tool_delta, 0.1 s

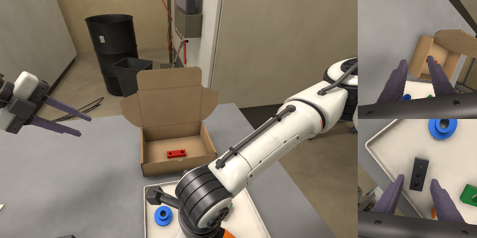R 35 492 112, 1 100 -1, 52 0 85, 54. L -281 327 364, 51 79 34, 54 -60 59, 40. Base. Head -10 40. Camera 534, 0 64 77, 100 0 0

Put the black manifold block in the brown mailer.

R503499522500500505500 B500500500 E500500
